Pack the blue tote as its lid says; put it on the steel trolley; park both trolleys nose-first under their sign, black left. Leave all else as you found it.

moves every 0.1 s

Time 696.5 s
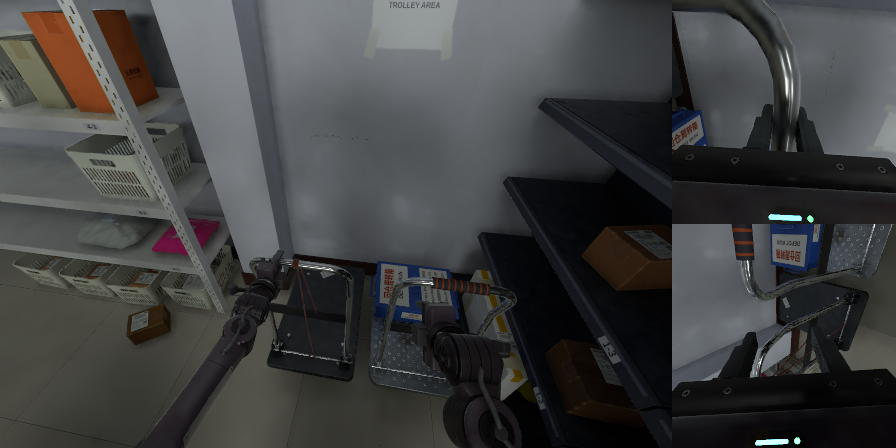C541 R550640328500571570499570429060e575627207 L461657392515517597503401517023e433628252 E500540

hold
hold
hold
hold
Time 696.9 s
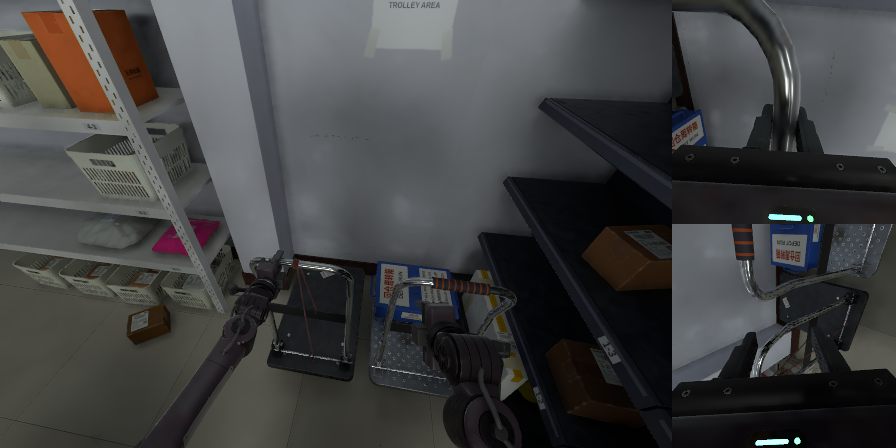C541 R550640328500571570499570429060e575627207 L461657392515517597503401517023e433628252 E500540

hold
L502499498500501500537
hold
hold
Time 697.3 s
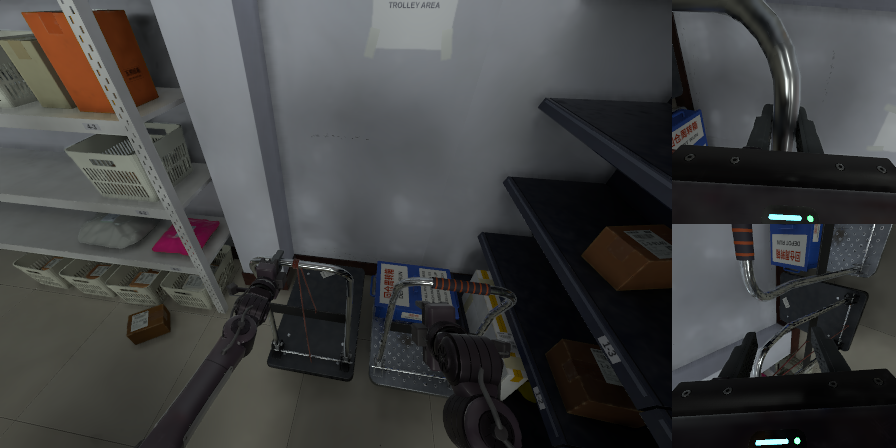C541 R550640328500571570499570429060e575627207 L461657392515517597503401517023e433628252 E500540

hold
hold
hold
hold
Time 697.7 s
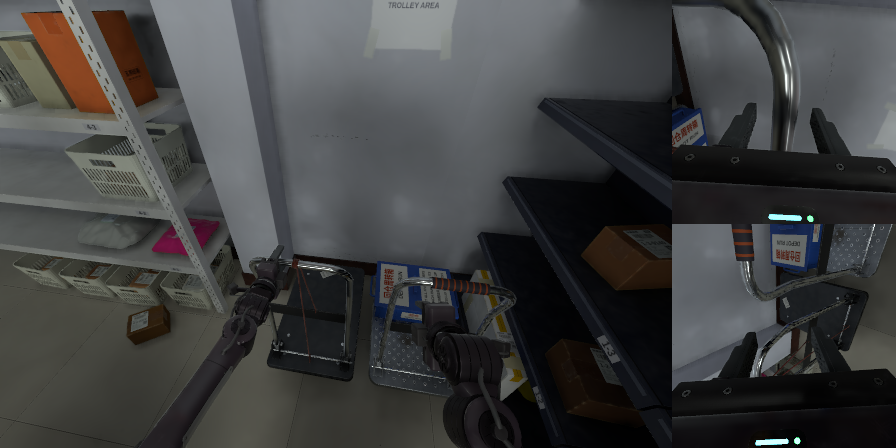C541 R550640328500571570499570429060e575627207 L461657392516517597503401517060e432628252 E500540

hold
hold
L499497490
L497494478
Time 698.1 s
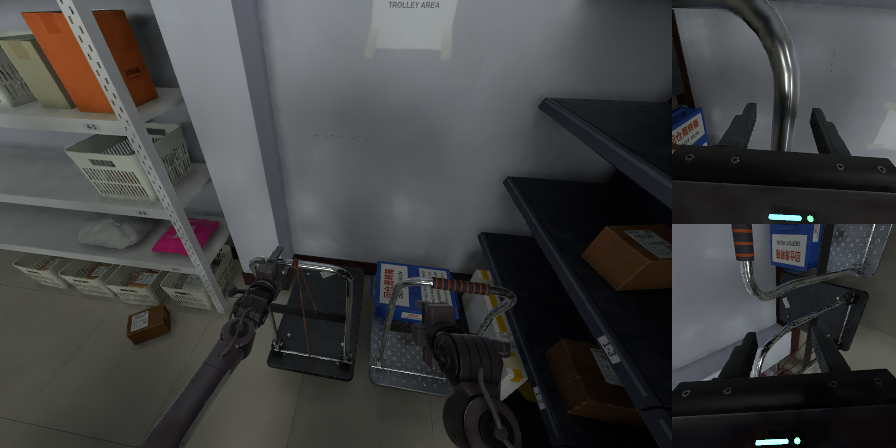C541 R550640328500571570499570429060e575627207 L460657389516517597503401517060e432628251 E500540

L494491465e490505466
L493489454
R500499499 L495488452495499500500
L497488456489497501500
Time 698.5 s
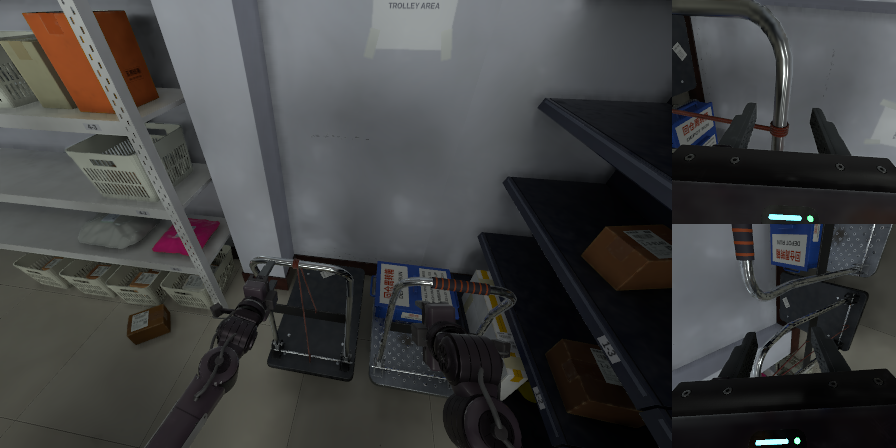C541 R550640328500571570499570429060e575627208 L458652370514523596503403523060e426630233 E500540

L498487458485496501500
L498487457483496501500
L499486455482495501500
L499486454482495501500e499496476
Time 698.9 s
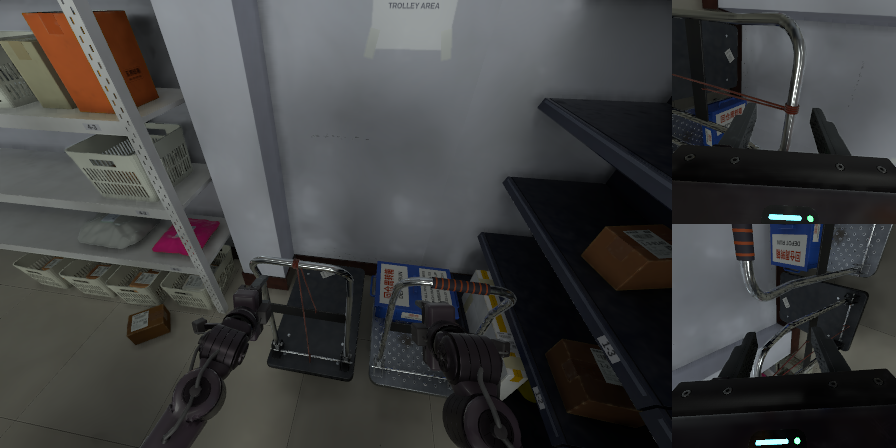C541 R550640328500571570499570429060e575627208 L457647351508547588502412547060e421627219 E500540

L499486454482495502500e500496480
L499486454482495502500
L499488460484496501500
L499491469488497501500
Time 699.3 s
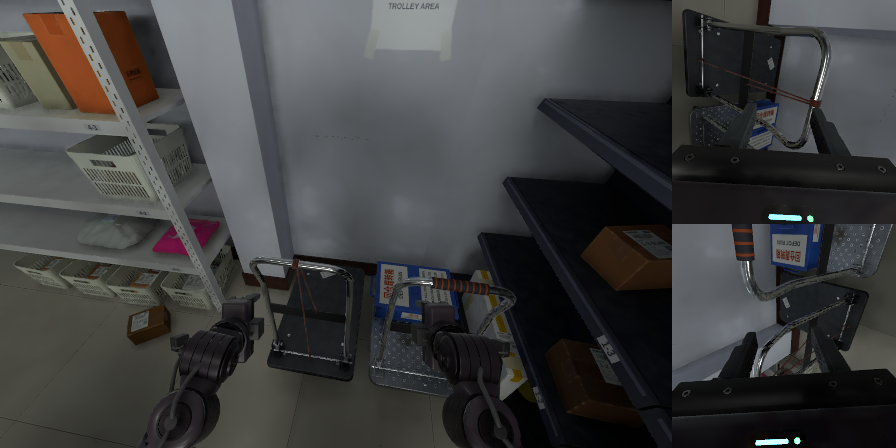C541 R550640328500571570499570429060e575627208 L456641333501567574501426567060e420625213 E500540

L500495481492498501500
L500498493
hold
hold
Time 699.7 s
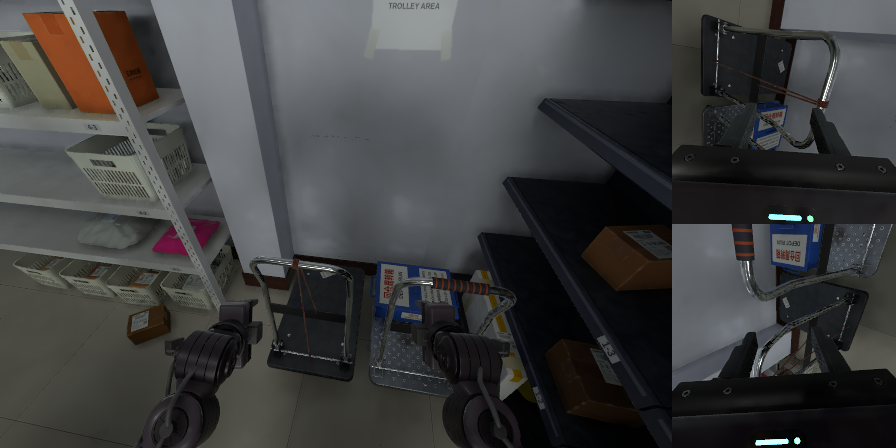C541 R550640328500571570499570429060e575627208 L457640329500571571500429571060e416624214 E500540

hold
hold
hold
hold
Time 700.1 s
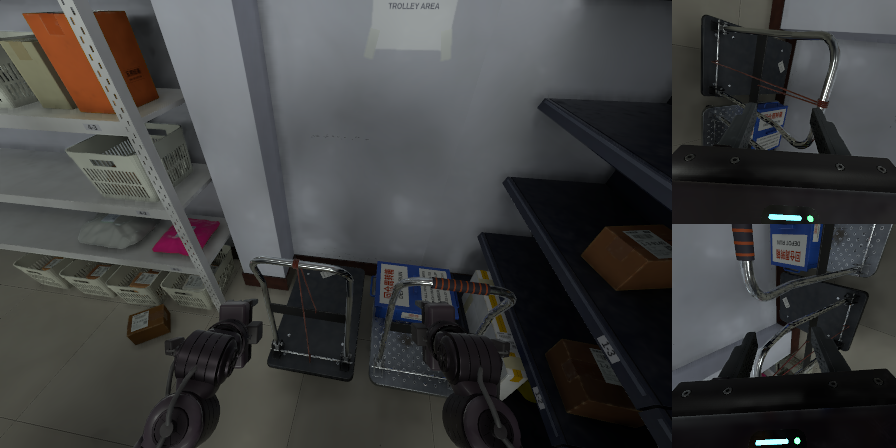C541 R550640328500571570499570429060e575627208 L456640330500571571500429571060e416624214 E500540

hold
hold
hold
hold
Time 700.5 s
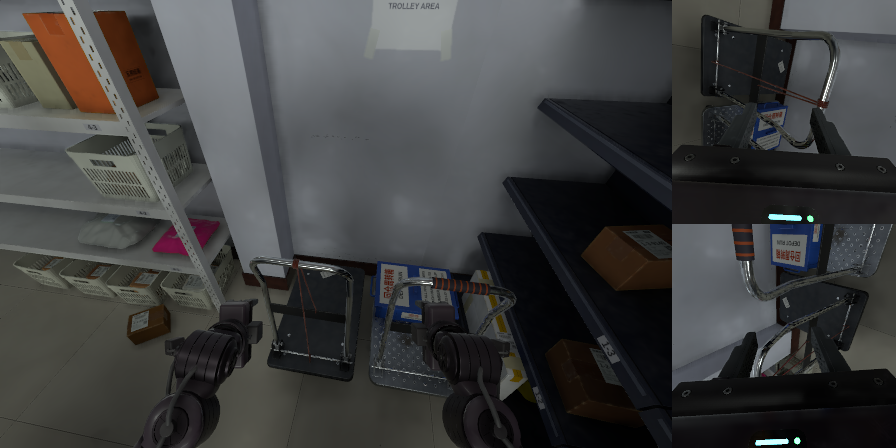C541 R550640328500571570499570429060e575627208 L456640330500571571500429571060e416624214 E500540

done
